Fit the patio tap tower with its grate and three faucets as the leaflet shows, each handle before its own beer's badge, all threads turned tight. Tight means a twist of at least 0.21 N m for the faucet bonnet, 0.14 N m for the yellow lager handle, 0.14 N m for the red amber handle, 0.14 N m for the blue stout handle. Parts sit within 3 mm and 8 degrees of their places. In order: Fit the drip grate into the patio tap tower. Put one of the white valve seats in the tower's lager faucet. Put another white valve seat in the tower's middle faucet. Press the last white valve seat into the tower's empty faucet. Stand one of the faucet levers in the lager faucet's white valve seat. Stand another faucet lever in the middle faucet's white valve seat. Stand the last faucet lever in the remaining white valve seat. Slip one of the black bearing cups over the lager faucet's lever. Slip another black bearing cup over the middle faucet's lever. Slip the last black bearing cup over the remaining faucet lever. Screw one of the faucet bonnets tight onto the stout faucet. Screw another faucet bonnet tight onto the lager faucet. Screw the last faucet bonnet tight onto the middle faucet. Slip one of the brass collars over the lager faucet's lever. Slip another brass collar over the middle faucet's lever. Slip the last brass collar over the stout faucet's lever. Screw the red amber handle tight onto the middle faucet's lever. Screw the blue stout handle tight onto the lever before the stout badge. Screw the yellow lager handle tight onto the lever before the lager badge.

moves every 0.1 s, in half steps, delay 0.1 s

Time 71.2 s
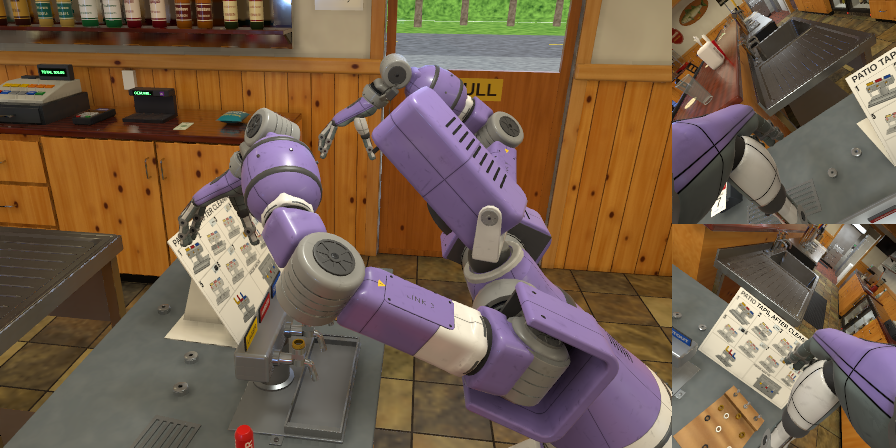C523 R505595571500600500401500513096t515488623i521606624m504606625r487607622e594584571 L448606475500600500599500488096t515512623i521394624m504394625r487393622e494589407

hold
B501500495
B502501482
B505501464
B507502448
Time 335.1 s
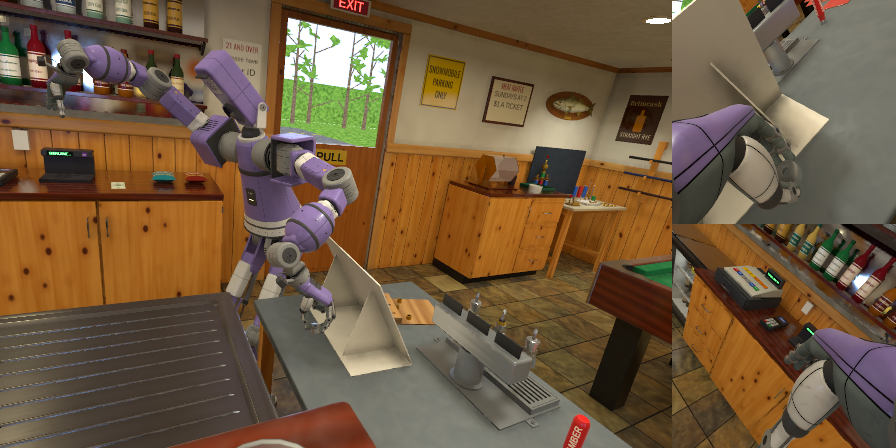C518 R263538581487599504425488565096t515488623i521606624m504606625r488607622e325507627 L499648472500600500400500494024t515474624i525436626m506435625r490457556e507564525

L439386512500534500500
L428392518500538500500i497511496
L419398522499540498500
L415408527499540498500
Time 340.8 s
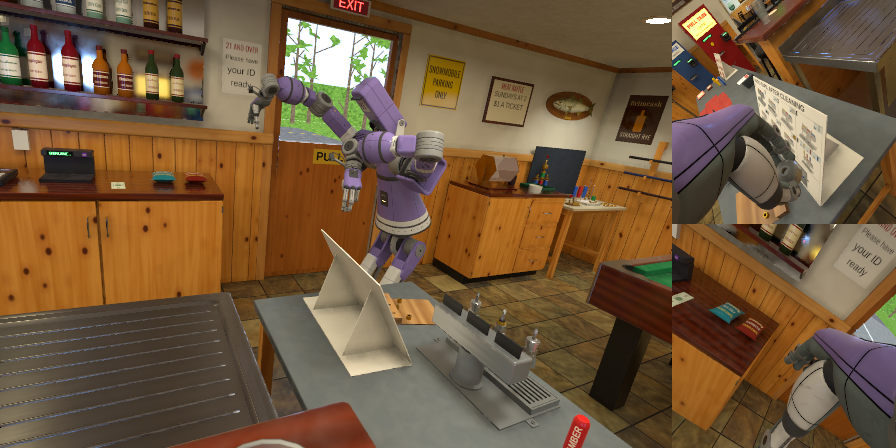C518 R408538706489599508454488588096t515488623i521606624m504606625r488607622e479507724 L519592579498600499492501600024t515474624i524436626m505435626r490457556e579530567

B440527478
B444525479
B447524481
B449523482
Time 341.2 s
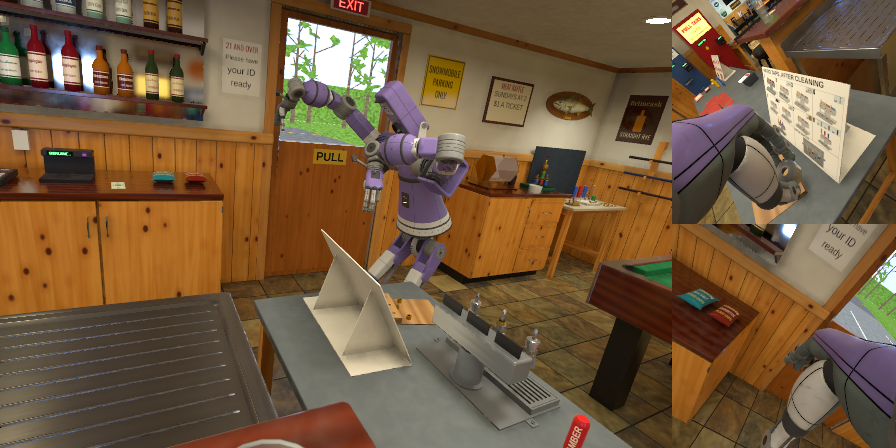C518 R435538721490599509459488591096t515488623i521606624m504606625r488607622e508507735 L539592587498600499498501600024t515474624i524436626m505435626r490457556e598530572

B455520484
B459519484
Li498512496m501509496 B463517486
B468514488
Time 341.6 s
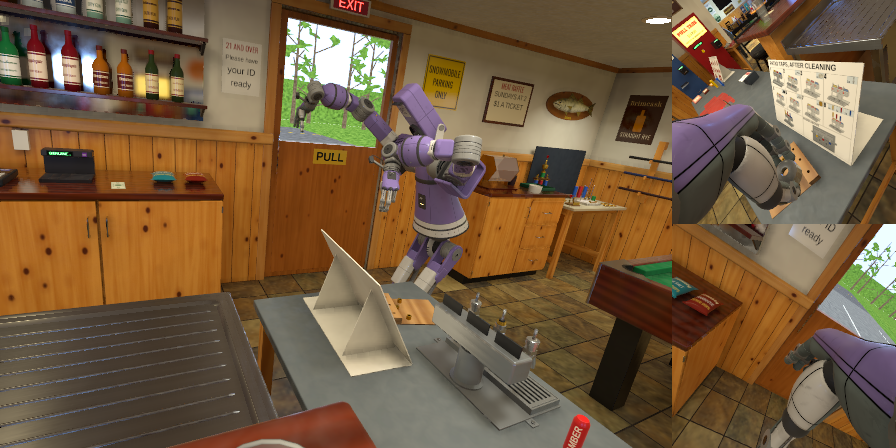C518 R457538731490599509464488592096t515488623i521606624m504606625r488607622e532507741 L554592593497600499503501600024t515474624i524436626m505435626r490457556e614530575

B473512490
B478510492
B482508494
B487505496
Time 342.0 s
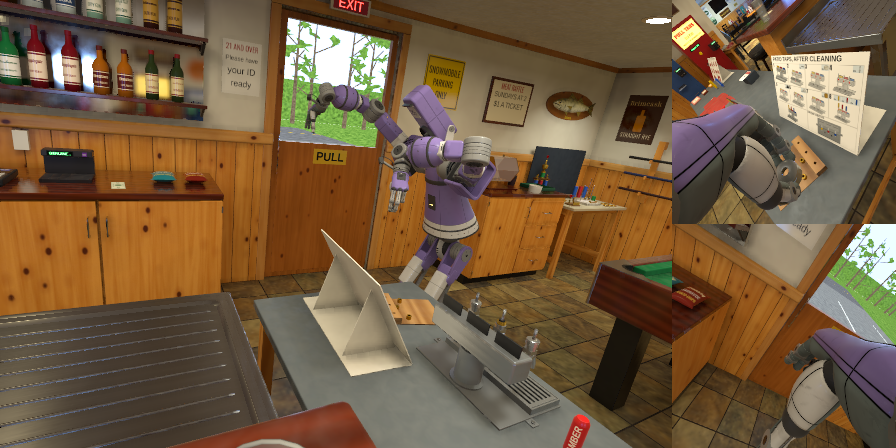C518 R470538736490599510466488593096t515488623i521606624m504606625r488607622e546507745 L563592595497600499505501600024t515474624i525436626m506435625r490457556e623530576

B492503497
hold
B500502500
B501504501
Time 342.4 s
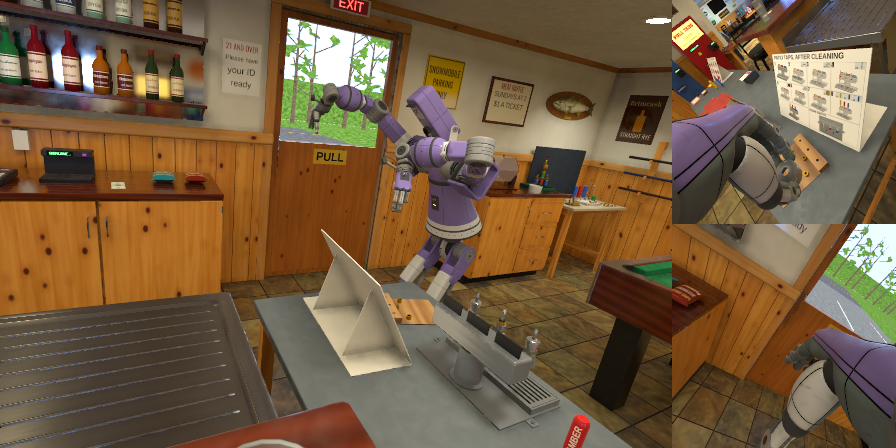C518 R473538737490599510467488594096t515488623i521606624m504606625r488607622e551507746 L566592596497600499506501600024t515474624i525436626m506435625r490457556e626530576

B501508500
B501510500
B501513500
B501516500
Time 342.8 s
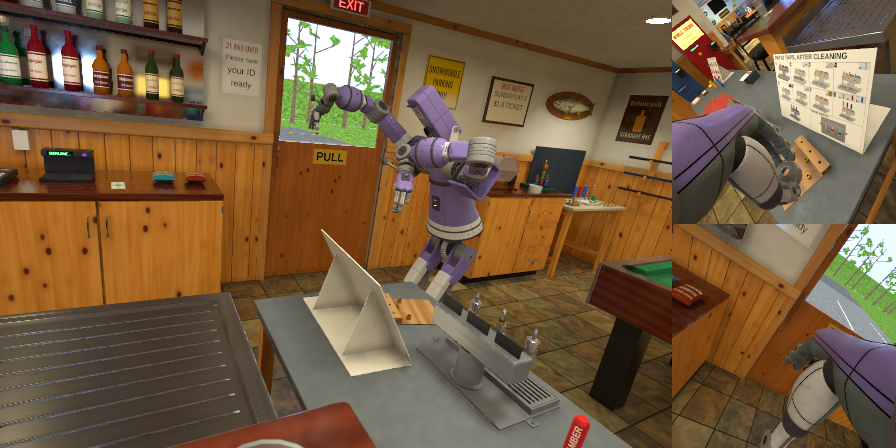C518 R474538734491599510467488594096t515488623i521606624m504606625r488607622e551507744 L567592593498600499506501600024t515474624i525436626m506435625r490457556e627530574

B502519500
B502521500
B502523501
B503526501
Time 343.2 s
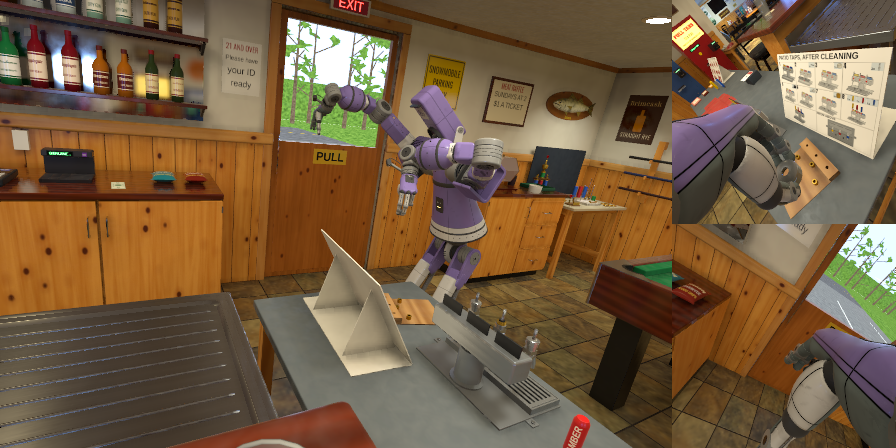C518 R477538727491599510467488593096t515488623i521606624m504606625r488607622e554507737 L569593586498600499506501600024t515474624i525436626m506435625r490457556e629530567

B503528500
B503530500
B503532500
B504533501
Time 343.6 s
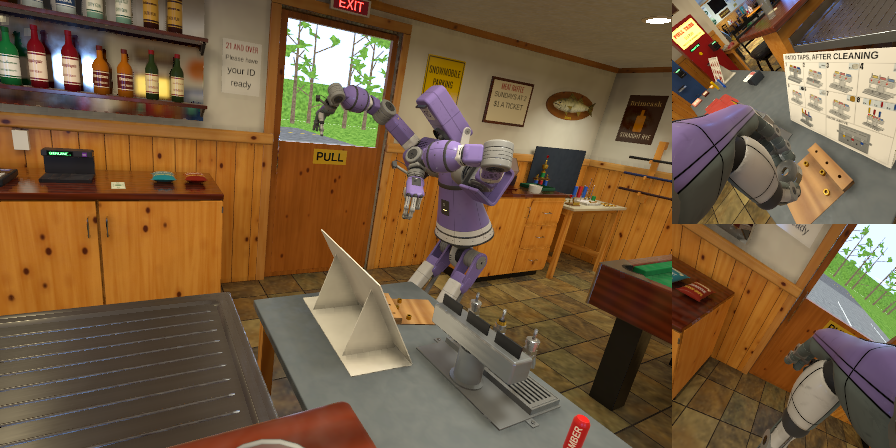C518 R481538715491599510467488593096t515488623i521606624m504606625r488607622e558507726 L573593575498600499506501600024t515474624i525436626m506435625r490457556e633530556

B504535501
B504537501
B504539500
B504539500
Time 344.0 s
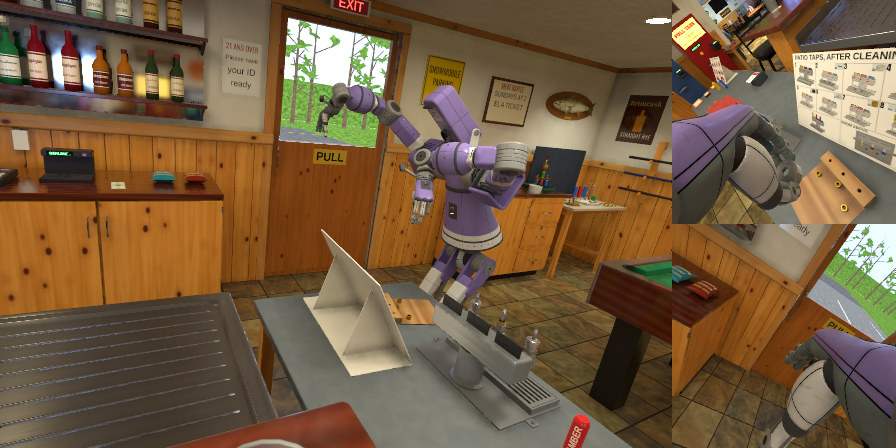C518 R486538701491599510466488593096t515488623i521606624m504606625r488607622e563507712 L579593561498600499505501600024t515474624i525436626m506435625r490457556e639530543

B504541500
B504542501
B504542501
B504542501
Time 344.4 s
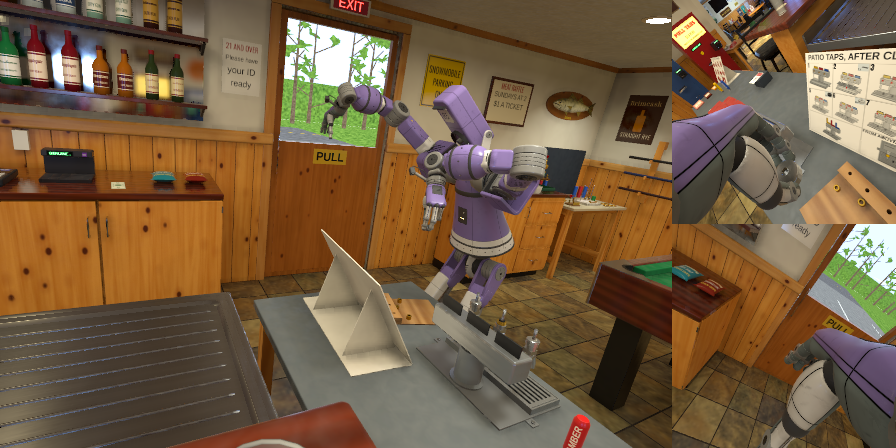C518 R492538685491599510466488593096t515488623i521606624m504606625r488607622e568507697 L585592545498600499505501600024t515474624i525436626m506435625r490457556e645530527

B505542500
B505542500
B504542500
B504542501
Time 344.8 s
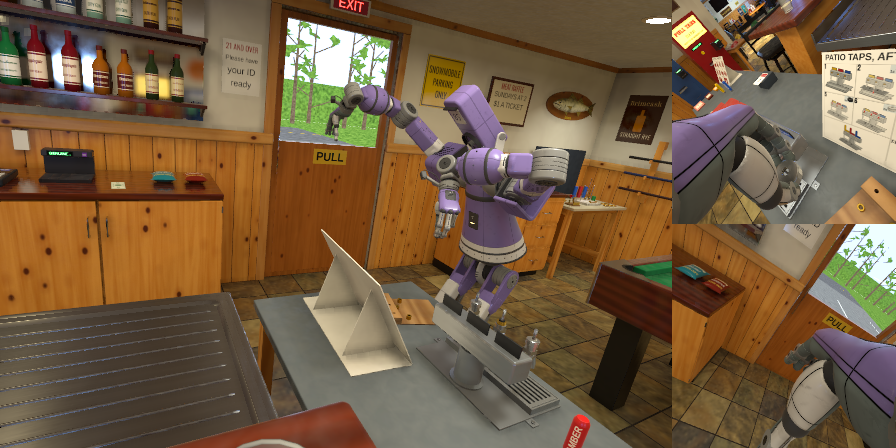C518 R498538669491599510466488593096t515488623i521606624m504606625r488607622e574507680 L591592528498600499505501600024t515474624i525436626m506435625r490457556e651530511

Lt503480494 B504542501
B504541501
B504540500
B504539500
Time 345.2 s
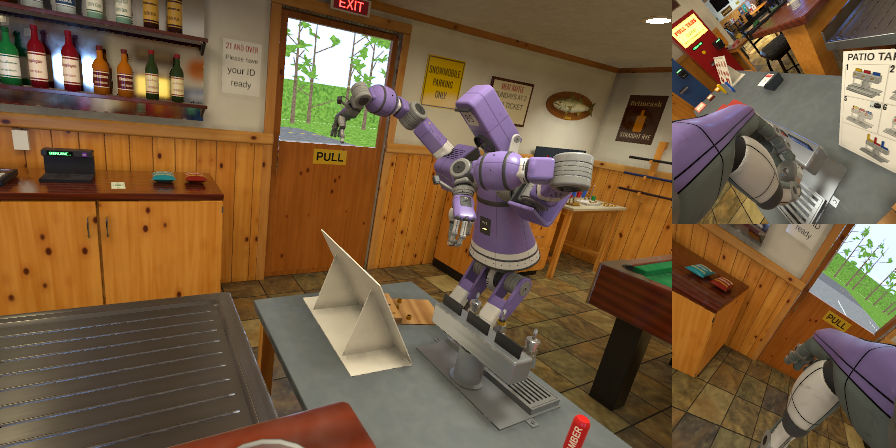C518 R504538652490599510466487593096t515488623i521606624m504606625r488607622e581507664 L598593512498600499505501600024t516474624i525436626m506435625r490457556e657530495

B504539500
B504537501
B504535501
B504533501
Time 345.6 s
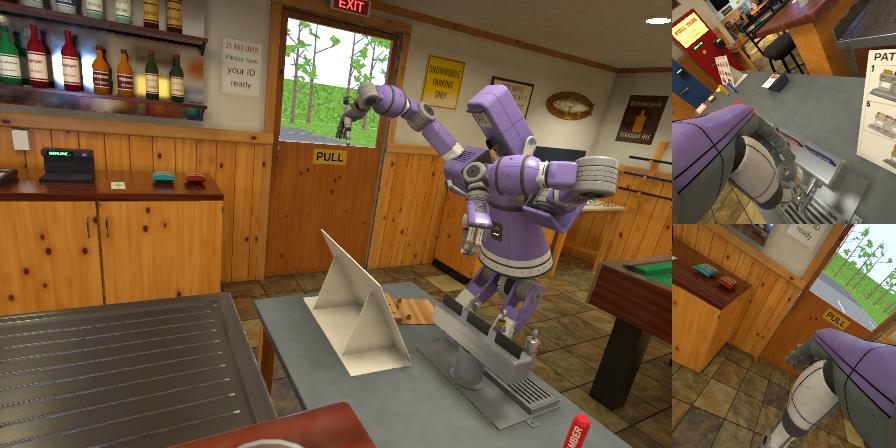C518 R510538638490599510466487593096t515488623i521606624m504606625r488607622e586507649 L603593497498600499505501600024t516474624i525436626m506435625r490457556e663530480

B503531500
B503530500
B503527500
B503525501
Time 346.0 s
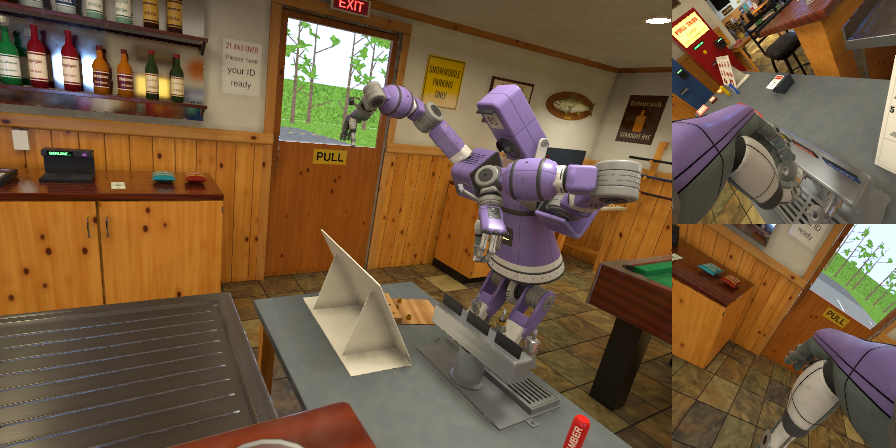C518 R514538626490599510466487593096t515488623i521606624m504606625r488607622e591507637 L608592486498600499505501600024t516474624i525436626m506435625r490457556e668530468

B502522501
B502520500
B502517500
B502515500
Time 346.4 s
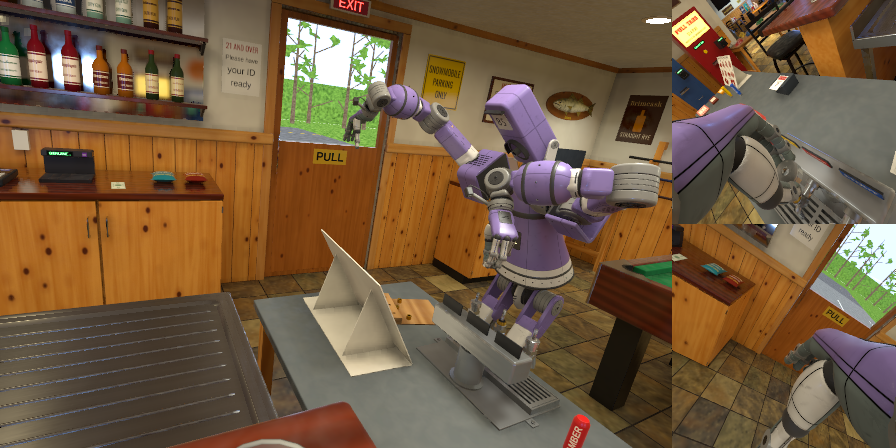C518 R517538617490599510466487593096t515488623i521606624m504606625r488607622e594507628 L611593477498600499505501600024t516474624i525436626m506435625r490457556e671530459

B501513500
B501510500
B500506500
B500503500
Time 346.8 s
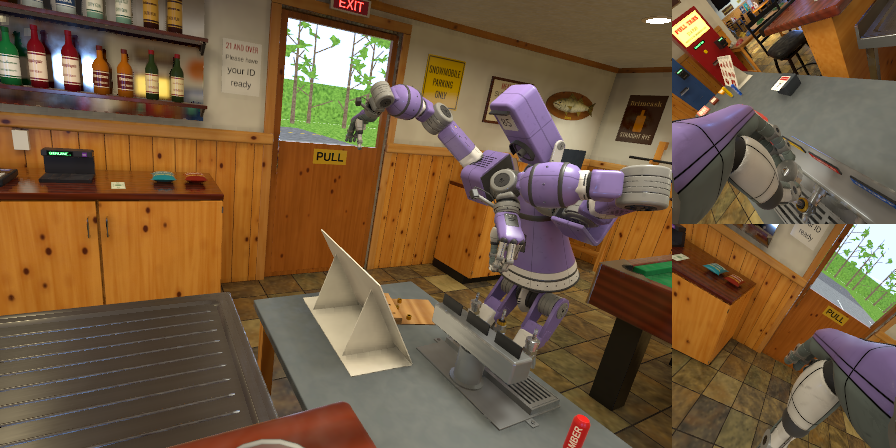C518 R519538612490599510466487593096t515488623i521606624m504606625r488607622e596507623 L613593472498600499505501600024t516474624i525436626m506435625r490457556e673530454

hold
hold
hold
hold
L515518494500488500500
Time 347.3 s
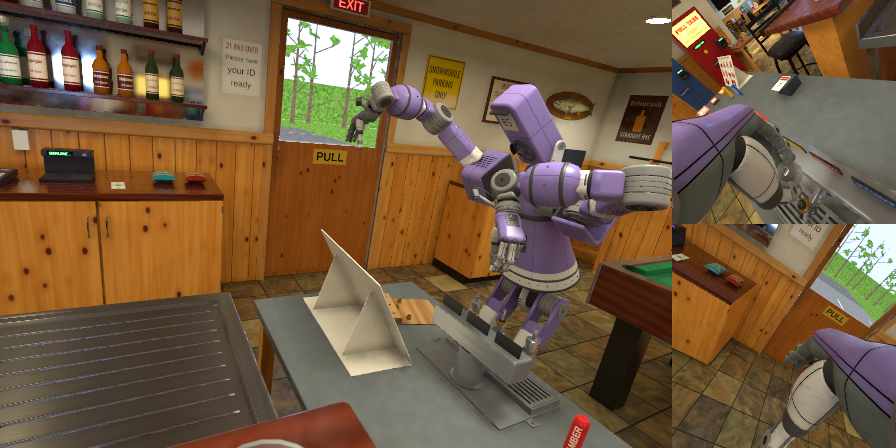C518 R519538612490599510466488593096t515488623i521606624m504606625r488607622e596507622 L613593472498600499505501600024t516474624i525436626m506435625r490457556e674530453

L532540488498474501500
L547574482498462501500
L551592480496458502500
L542588485498466501500e493540490
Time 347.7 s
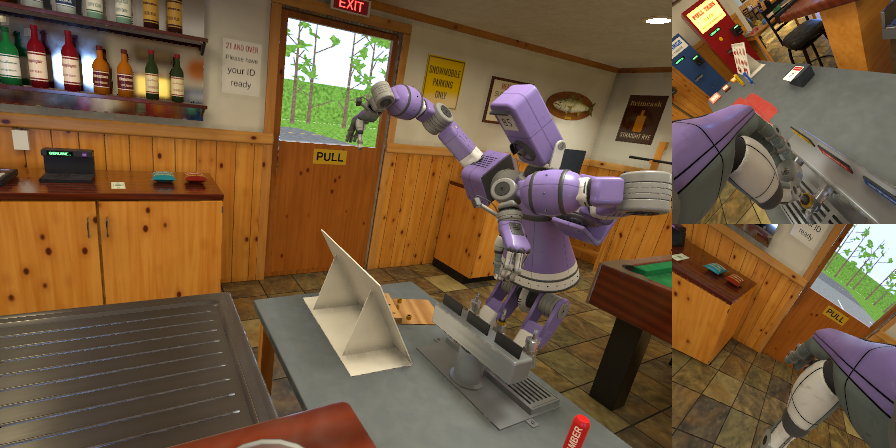C518 R519538612490599510466488593096t515488623i521606624m504606625r488607622e596507622 L618600470497600498490502599024t516474624i525436626m506435625r490457556e674534452

L527564490498478501500
L513534495t501480495
L506512499500496500500
hold
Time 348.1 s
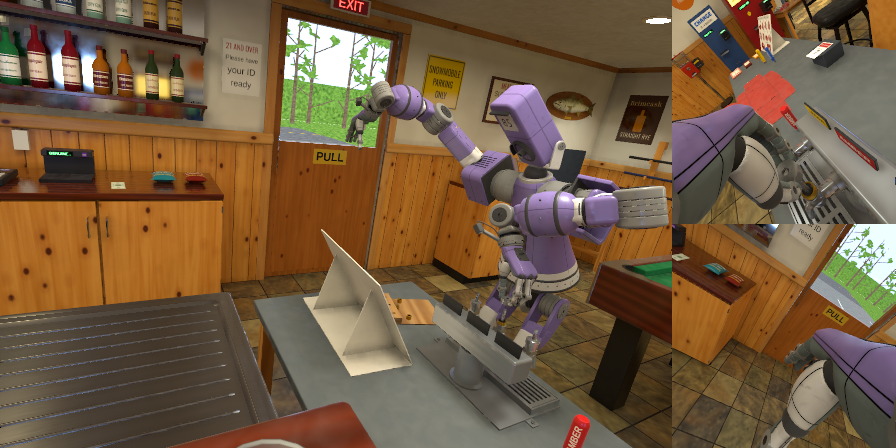C518 R519538612490599510466488593096t515488623i521606624m504606625r488607622e596507622 L625614468497600496472503596024t516474624i525436626m506435625r490457556e673541450

hold
L498516501499500498500
L501532502498500496500
L502536504500500496500
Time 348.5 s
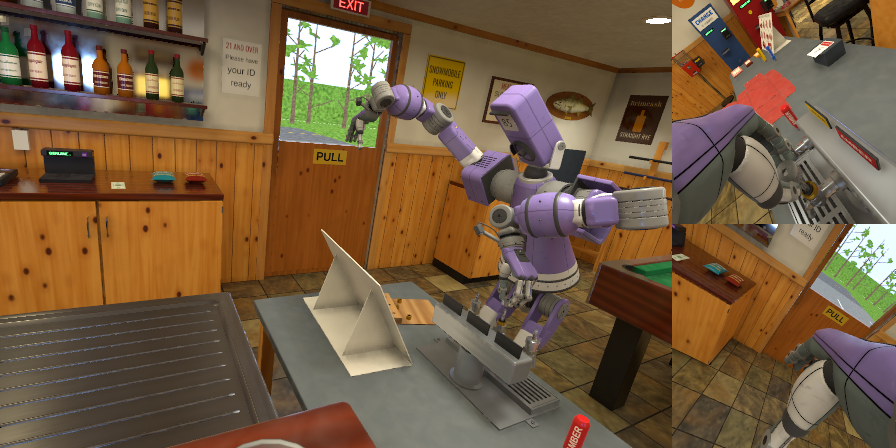C518 R519538612490599510466488593096t515488623i521606624m504606625r488607622e596507622 L625615468497600496471503596024t516474625i525436625m506435625r490457556e672542450

L501530502
L500526500
L500524500
L500530500
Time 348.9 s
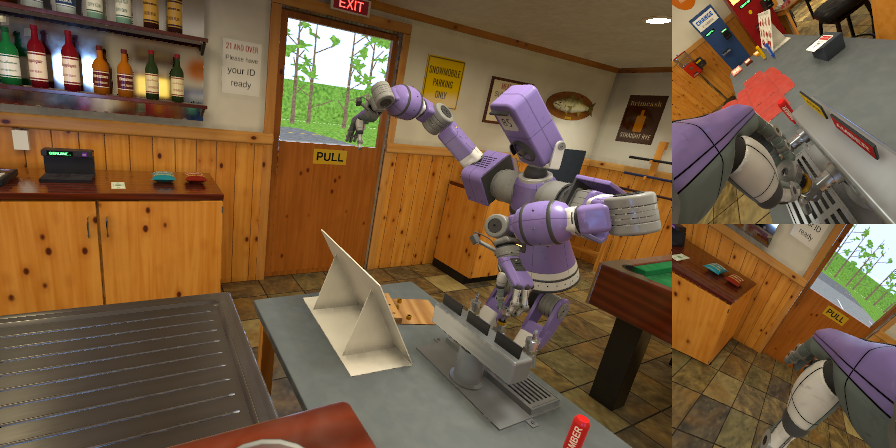C518 R519538612490599510466488593096t515488623i521606624m504606625r488607622e596507622 L625621468499600496471504596024t516474625i525437625m506436625r490457556e670545450

L499540498
L499534498e488512504
L500520500t500492497i499503500m500505499
Lt500493498i499503500m500503500
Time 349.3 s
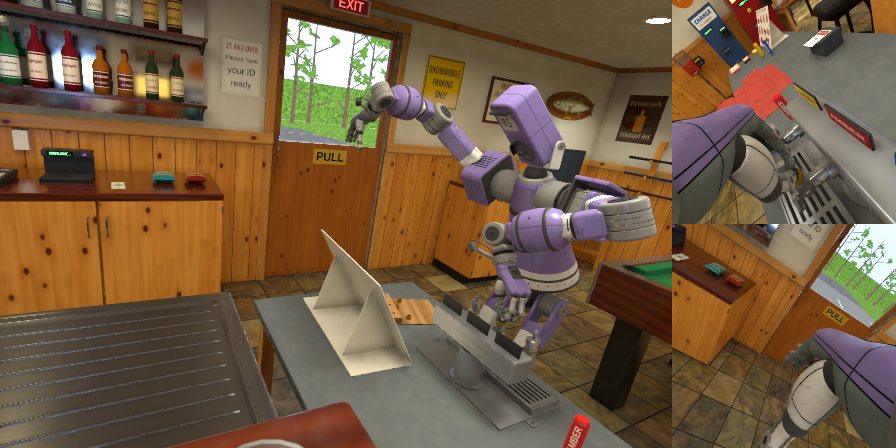C518 R519538612491599510466487593096t515488623i521606624m504606625r488607622e596507622 L624627468499600496472503596001t517460621i523446622m506443622r490457556e668548451

Lt500493498i499504499
Lt500492497i499506498m499503500
Lt500491497i499506498m500503500
L504506498m500503500
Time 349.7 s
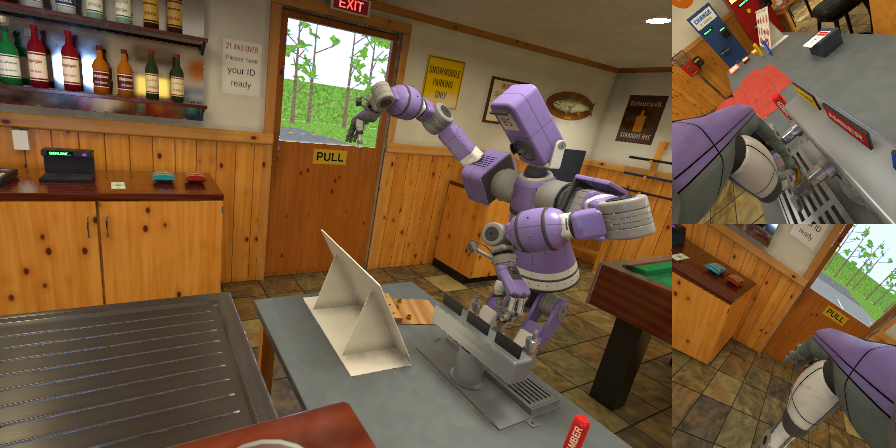C518 R519538612491599510466488593096t515488623i521606624m504606625r488607622e596507622 L624627468499600496472503596000t517460621i522446623m506445622r490457556e668548451

L504492498
L503474496t500489497i499507498m500503500
L503456496i499508498m500505499
L502446499t500488496m499506498
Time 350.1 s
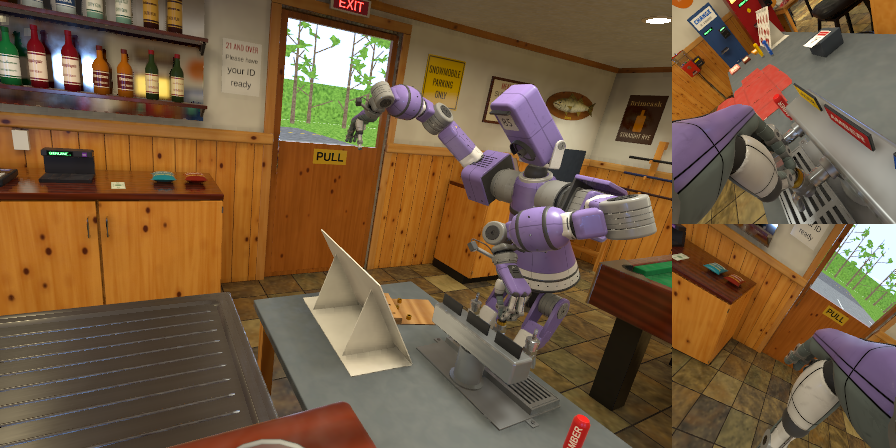C518 R519538612491599510466488593096t515488623i521606624m504606625r488607622e596507622 L624626468499600496472503596000t517460622i522448623m506445623r490457556e668547451

L502446499t500488495m499508496
L500456500t500491497m499507497
L500476500t499494498i500503500m500505498e504484503
L500490500
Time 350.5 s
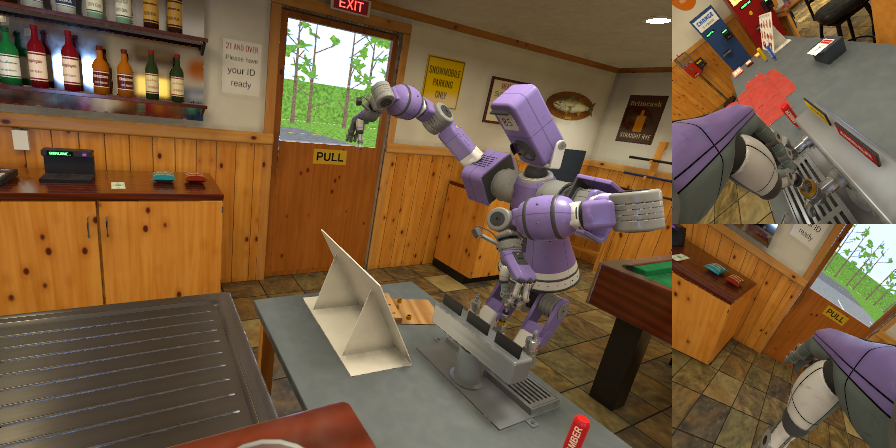C518 R519538612490599510466488593096t515488623i521606624m504606625r488607622e596507622 L625616468499600496472503596000t517458622i522450624m505446624r490457556e672542450

Lt499493497
Lt499492497m500506498
Lt499497499i499501499m500503499
hold
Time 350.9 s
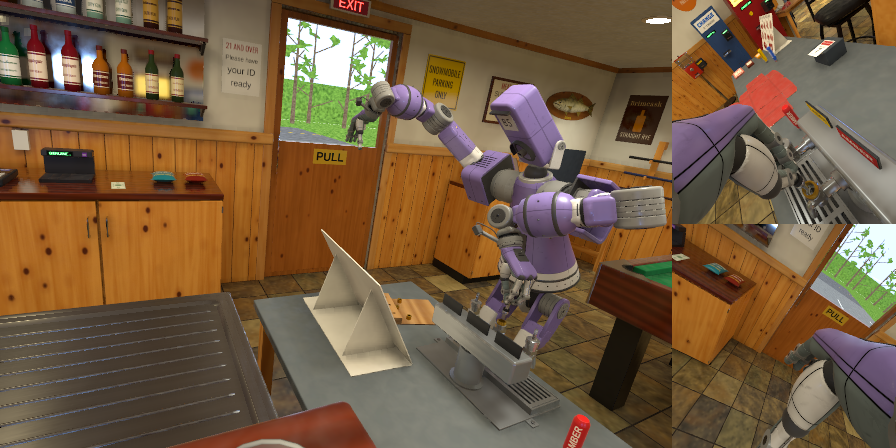C518 R519538612490599510466488593096t515488623i521606624m504606625r488607622e596507622 L625614468499600496472503596000t517458622i523451624m506446624r490457556e672541450

Lm500504498
Lt499494498i500502499m500505498
Lt499492497i500503499
Lt499491497i499504499m500506497
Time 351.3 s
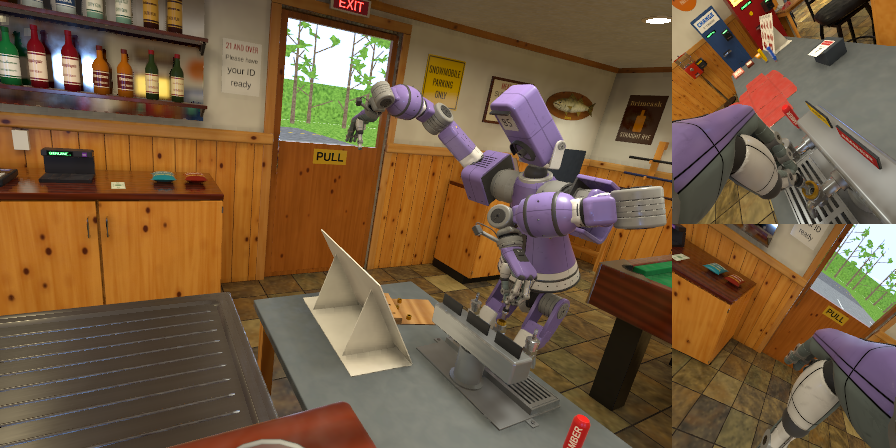C518 R519538612490599510466488593096t515488623i521606624m504606625r488607622e596507622 L625614468499600496472503596000t517459623i523450624m506446625r490457556e672541450

Li499503499
hold
hold
hold
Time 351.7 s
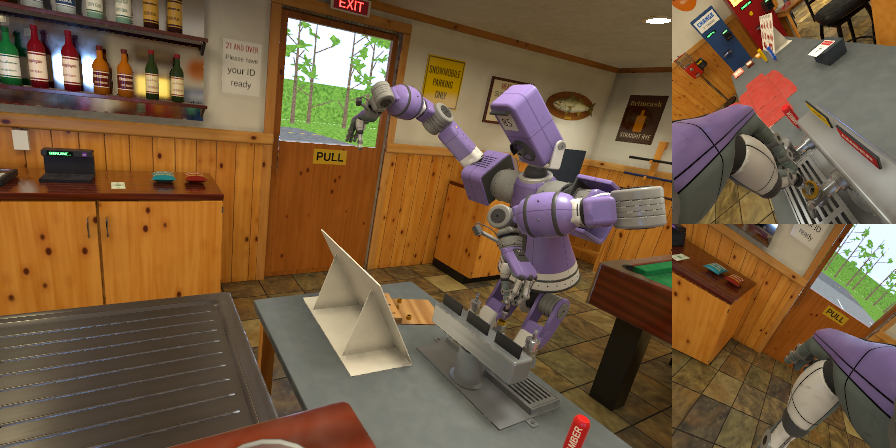C518 R519538612490599510466488593096t515488623i521606624m504606625r488607622e596507622 L625614468499600496472503596000t517459623i523451624m506446625r490457556e672541450

Lt500491497
hold
hold
hold
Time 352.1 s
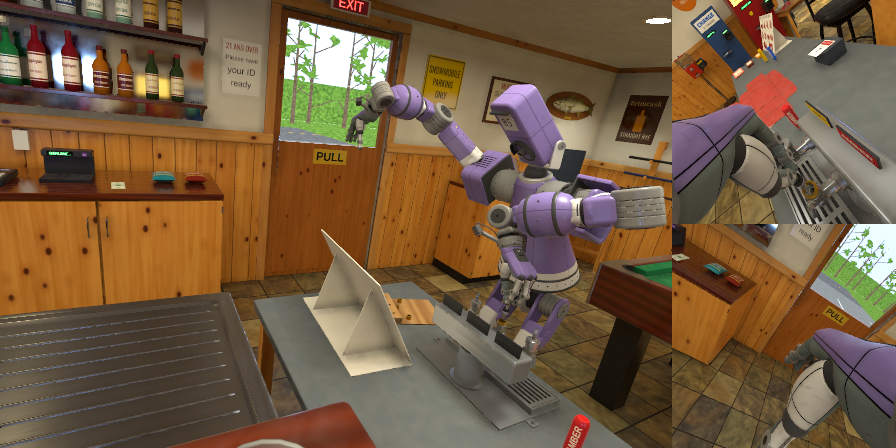C518 R519538612490599510466488593096t515488623i521606624m504606625r488607622e596507622 L625614468499600496472503596000t517459623i523450624m506446625r490457556e672541450

hold
hold
hold
hold
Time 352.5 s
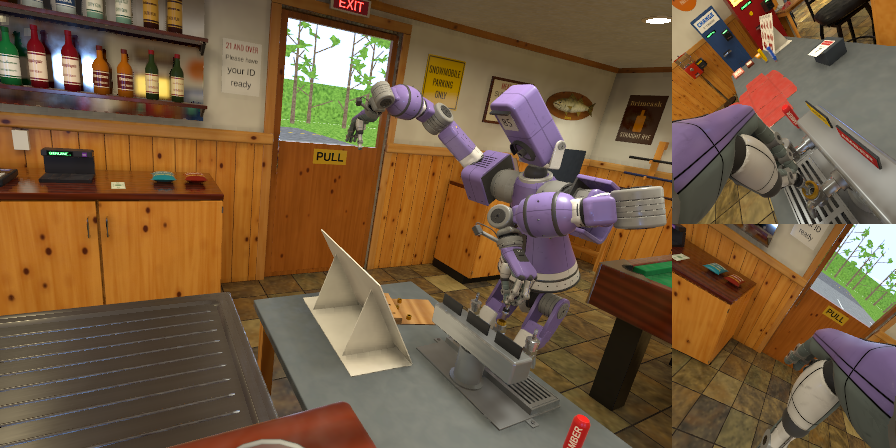C518 R519538612490599510466488593096t515488623i521606624m504606625r488607622e596507622 L625614468499600496472503596000t518458623i523451624m506446625r490457556e672541450

hold
hold
hold
hold
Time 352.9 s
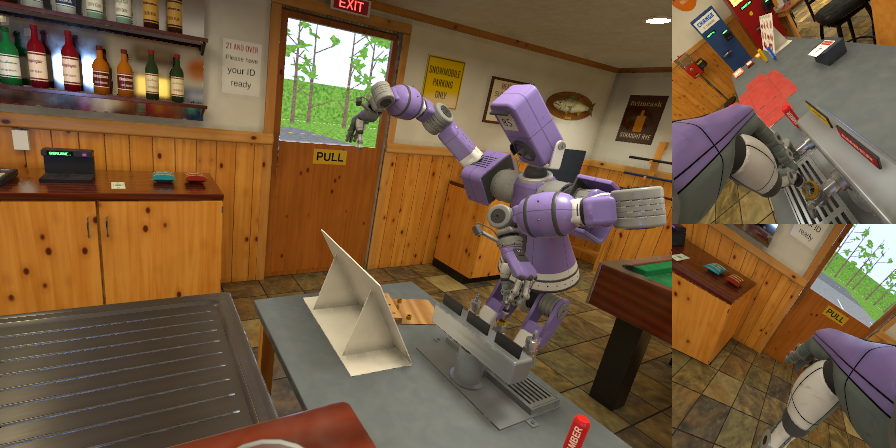C518 R519538612490599510466488593096t515488623i521606624m504606625r488607622e596507622 L625614468499600496472503596000t518458623i523450624m506446625r490457556e672541450

hold
hold
hold
hold
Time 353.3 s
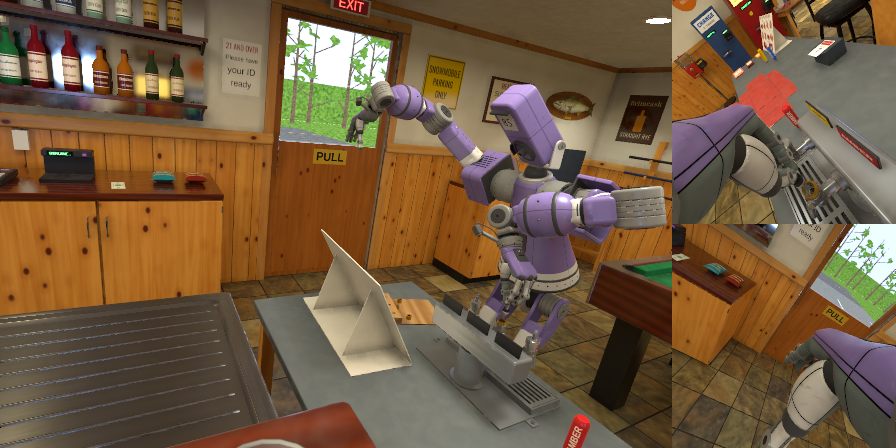C518 R519538612490599510466488593096t515488623i521606624m504606625r488607622e596507622 L625614468499600496472503596000t518458623i523450624m506446625r490457556e672541450

hold
hold
hold
hold
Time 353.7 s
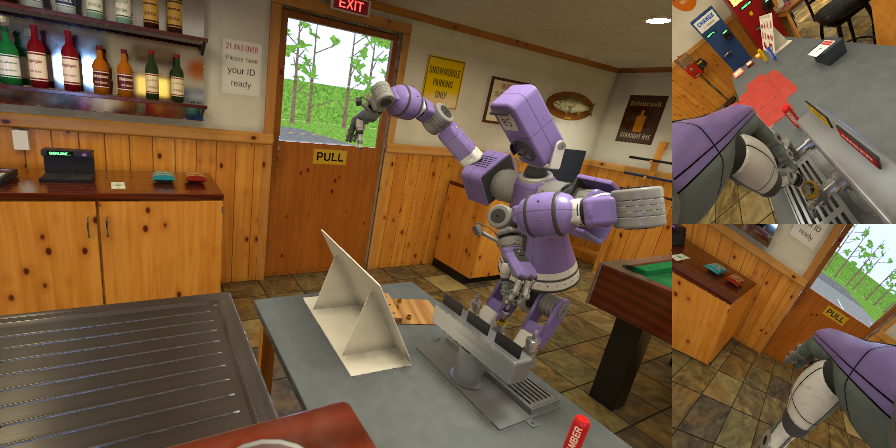C518 R519538612490599510466488593096t515488623i521606624m504606625r488607622e596507622 L625614468499600496472503596000t518458623i523450624m506446625r490457556e672541450

hold
hold
hold
hold
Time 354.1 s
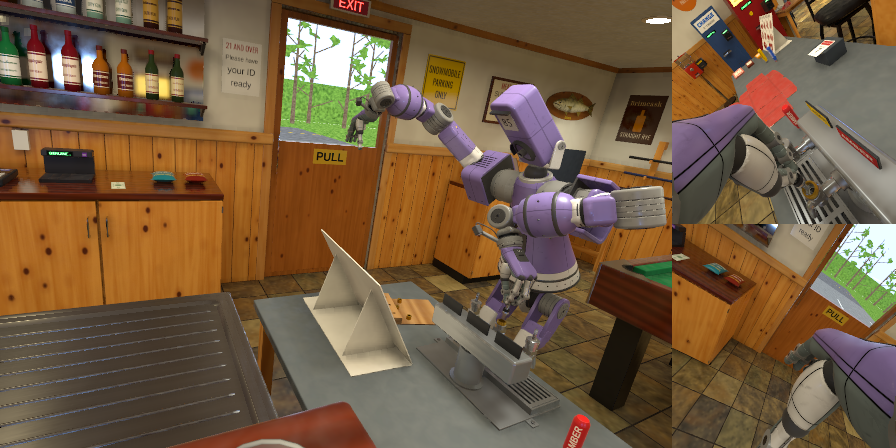C518 R519538612490599510466488593096t515488623i521606624m504606625r488607622e596507622 L625614468499600496472503596000t518458623i523450624m506446625r490457556e672541450

hold
hold
hold
hold
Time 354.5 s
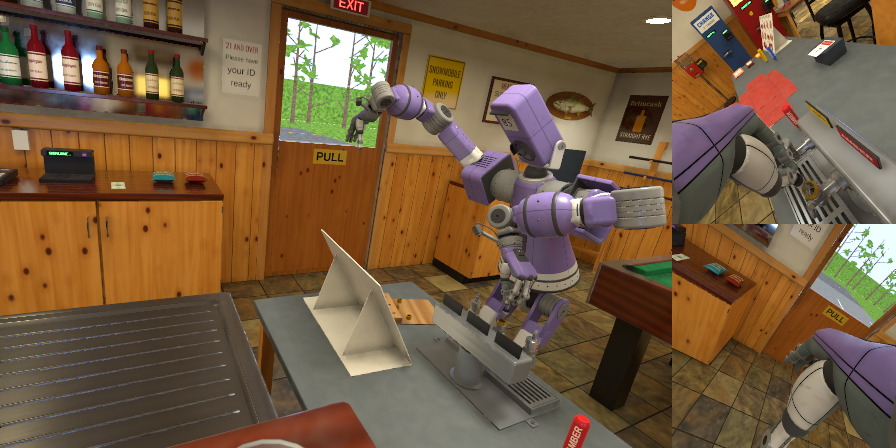C518 R519538612490599510466488593096t515488623i521606624m504606625r488607622e596507622 L625614468499600496472503596000t518458623i523450624m506446625r490457556e672541450

hold
hold
hold
hold
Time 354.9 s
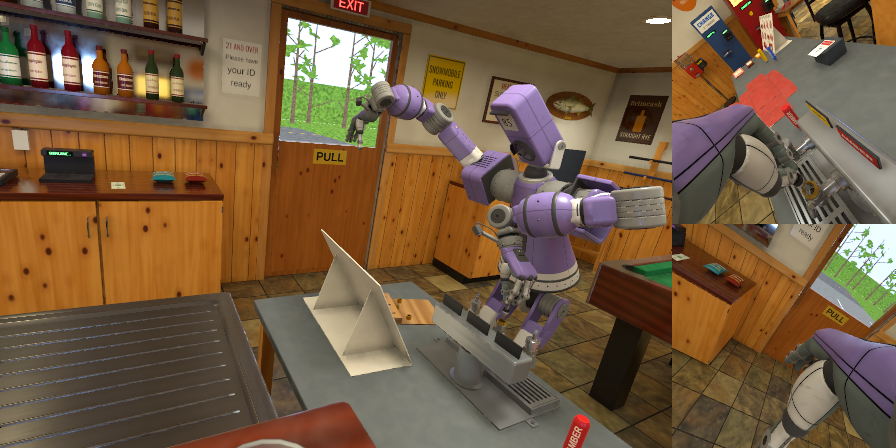C518 R519538612490599510466488593096t515488623i521606624m504606625r488607622e596507622 L625614468499600496472503596000t518458623i523450624m506446625r490457556e672541450

hold
hold
hold
hold
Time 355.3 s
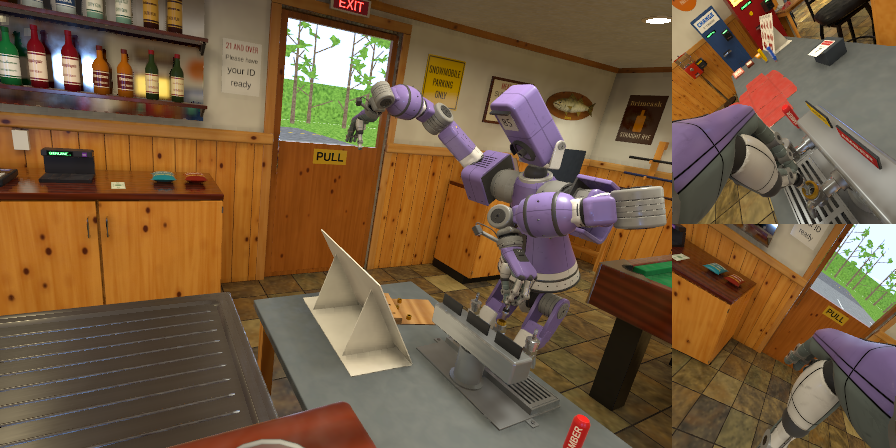C518 R519538612490599510466488593096t515488623i521606624m504606625r488607622e596507622 L625614468499600496472503596000t518458623i523450624m506446625r490457556e672541450

hold
hold
hold
hold
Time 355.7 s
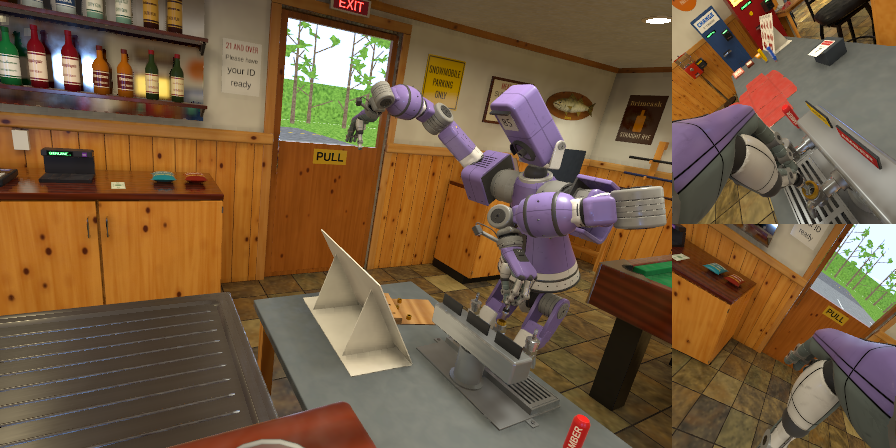C518 R519538612490599510466488593096t515488623i521606624m504606625r488607622e596507622 L625614468499600496472503596000t518458623i523450624m506446625r490457556e672541450

hold
hold
hold
hold
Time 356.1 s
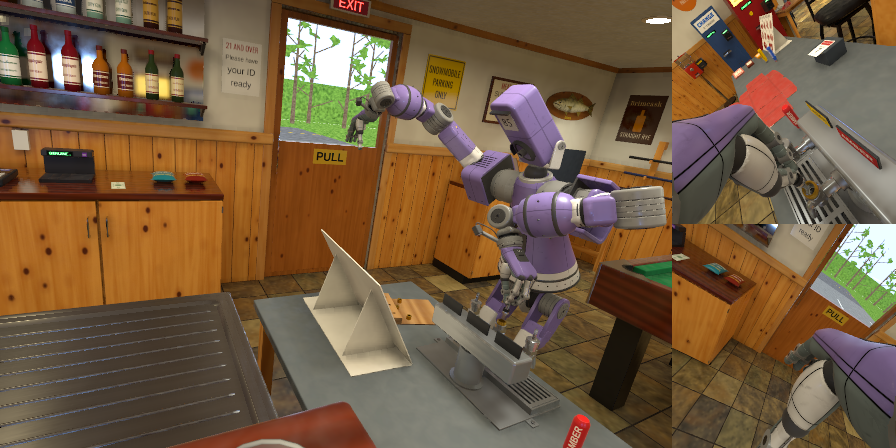C518 R519538612490599510466488593096t515488623i521606624m504606625r488607622e596507622 L625614468499600496472503596000t518458623i523450624m506446625r490457556e672541450

hold
hold
hold
hold
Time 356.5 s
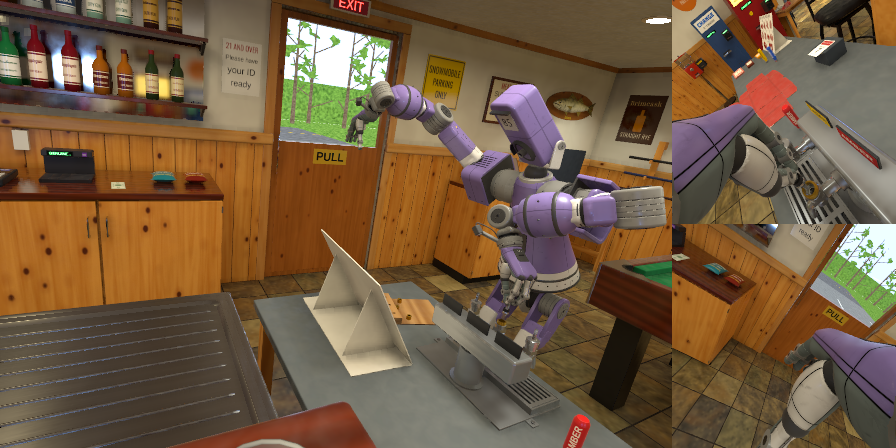C518 R519538612490599510466488593096t515488623i521606624m504606625r488607622e596507622 L625614468499600496472503596000t518458623i523450624m506446625r490457556e672541450

hold
hold
hold
hold
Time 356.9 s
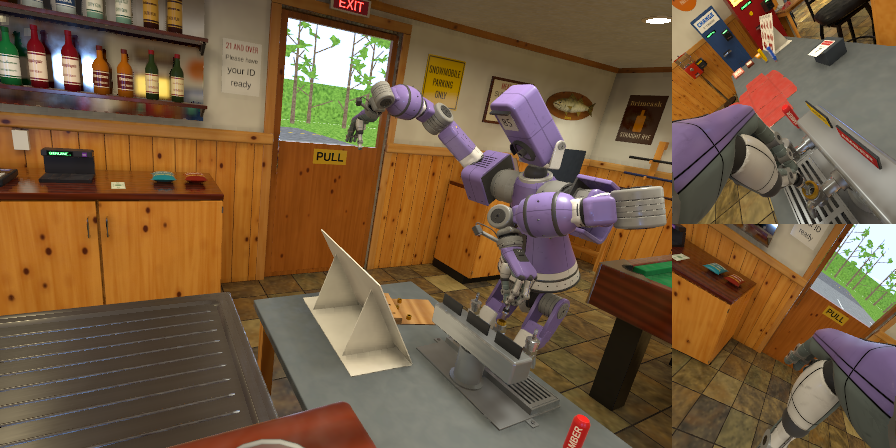C518 R519538612490599510466488593096t515488623i521606624m504606625r488607622e596507622 L625614468499600496472503596000t518458623i523450624m506446625r490457556e672541450

hold
hold
L496502502496508497500
L496504505492514493500
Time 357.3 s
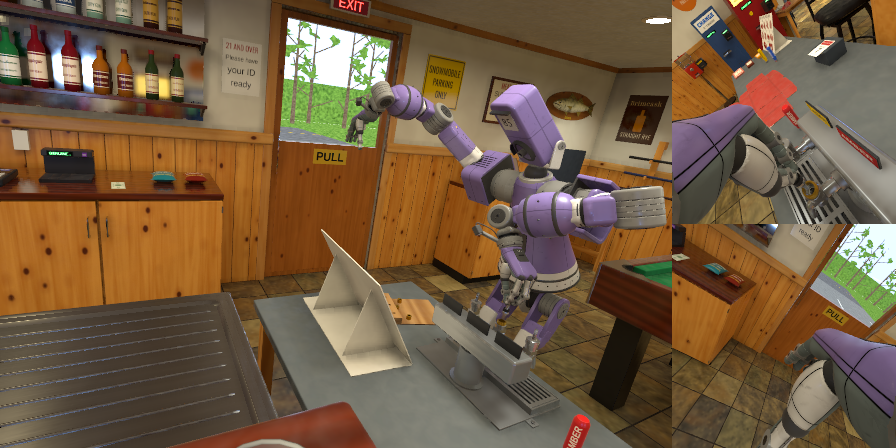C518 R519538612490599510466488593096t515488623i521606624m504606625r488607622e596507622 L625614468499600496472503596000t518458623i523450624m506446625r490457556e672541450

L495506507489518492500
L495506507492516493500
L497504504495510496500
L500502500
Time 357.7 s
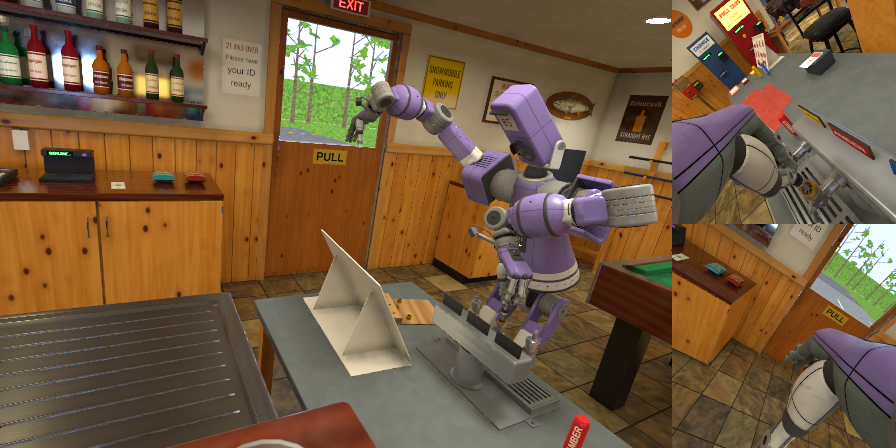C518 R519538612490599510466488593096t515488623i521606624m504606625r488607622e596507622 L624615469503599490483510598000t518458623i523450624m506446625r490457556e668541452

hold
hold
L500508500
L500514500
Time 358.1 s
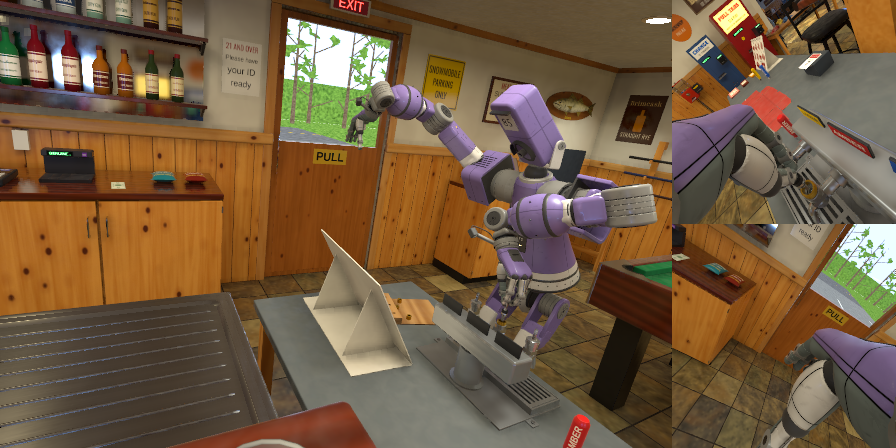C518 R519538612490599510466488593096t515488623i521606624m504606625r488607622e596507622 L624616469504599490484511598000t518458623i523450624m506446625r490457556e668541452

L500516500
L499512498
L500512500
L500512500
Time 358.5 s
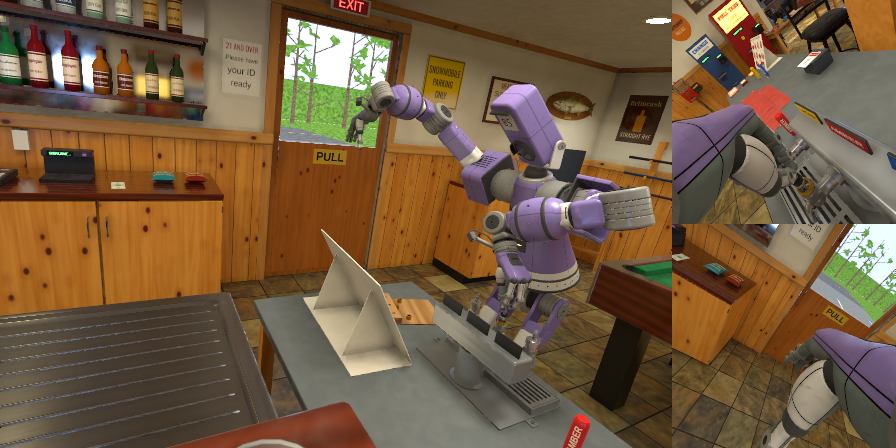C518 R519538612490599510466488593096t515488623i521606624m504606625r488607622e596507622 L624619469504599490484511598000t518458623i523450625m506446625r490457556e667543452

L500510500
L502510499
L502512499
L502512499
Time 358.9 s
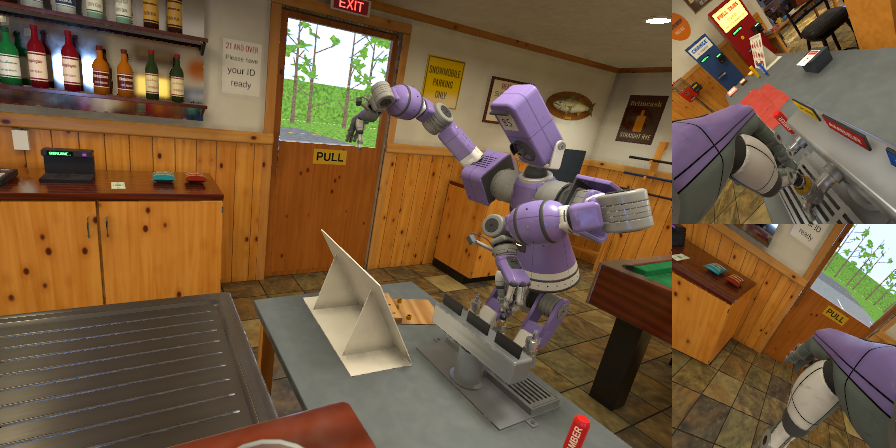C518 R519538612490599510466488593096t515488623i521606624m504606625r488607622e596507622 L624621469504599490484511598000t518458623i523450625m506446625r490457556e666544452

L500512500
L500510500
L500506500
hold
